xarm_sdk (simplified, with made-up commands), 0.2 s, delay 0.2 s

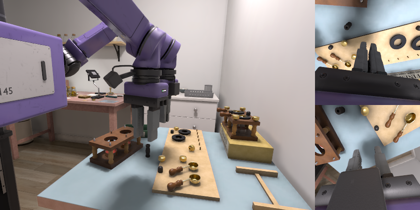R 459 -27 113, 0 0 -100, 90 -43 0, 31. L 489 113 114, 0 0 -100, 46 89 0, 8. Base. Camera 535 -414 263, -12 97 -20, 99 13 2
right.set_servo_cartesian([459.1, -27.3, 112.5, 179.9, 0.3, 64.7])
right.set_gripper_position(280)
left.set_servo_cartesian([488.7, 113.4, 114.1, -180.0, -0.3, 152.7])
left.set_gripper_position(72)
base.move(0.0, 0.0, 0.0)

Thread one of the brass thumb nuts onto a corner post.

right.set_servo_cartesian([459.0, -27.4, 112.7, 179.9, 0.2, 64.7])
left.set_servo_cartesian([553.9, 114.6, 107.8, -180.0, -0.3, 163.6])
left.set_gripper_position(280)
